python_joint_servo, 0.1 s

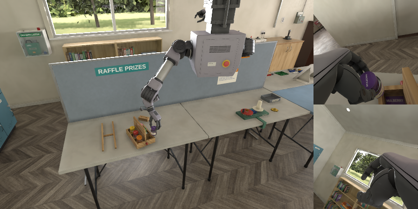R joints 66 -7 98 45 -82 -4, 645 -36 1632, 42 68 -61, 48 40 78, 15, tips 15 25 124, 22 68 126, 5 43 74, -11 40 66, -27 38 59. L joints -43 36 107 55 -91 -122, 18 402 900, -15 13 -98, 66 75 0, 37, tips 15 -21 124, 23 -73 125, 5 -72 125, -12 -42 56, -28 -40 51. Torso joints 685. Base. Camera -1132 416 1789, 86 -3 -50, -5 -100 -2
right.servo_j([1.145, -0.126, 1.718, 0.792, -1.431, -0.074])
right.gripper.move(0.015)
right.move_thumb(0.015, 0.025, 0.124)
right.move_index(0.022, 0.068, 0.126)
right.move_middle(0.005, 0.043, 0.074)
right.move_ring(-0.011, 0.040, 0.066)
right.move_little(-0.027, 0.038, 0.059)
left.servo_j([-0.752, 0.624, 1.875, 0.963, -1.583, -2.136])
left.gripper.move(0.037)
left.move_thumb(0.015, -0.021, 0.124)
left.move_index(0.023, -0.073, 0.125)
left.move_middle(0.005, -0.072, 0.125)
left.move_ring(-0.012, -0.042, 0.056)
left.move_little(-0.028, -0.040, 0.051)
torso.move(0.685)
base.move(0.000, 0.000, 0.000)

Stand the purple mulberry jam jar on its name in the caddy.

right.servo_j([1.144, -0.125, 1.719, 0.793, -1.432, -0.073])
right.gripper.move(0.016)
right.move_index(0.023, 0.068, 0.126)
right.move_middle(0.005, 0.043, 0.073)
right.move_ring(-0.012, 0.040, 0.066)
left.servo_j([-0.713, 0.666, 1.805, 0.952, -1.610, -2.264])
left.gripper.move(0.022)
left.move_thumb(0.016, -0.037, 0.120)
left.move_index(0.022, -0.064, 0.123)
left.move_middle(0.005, -0.064, 0.123)
left.move_little(-0.028, -0.041, 0.051)
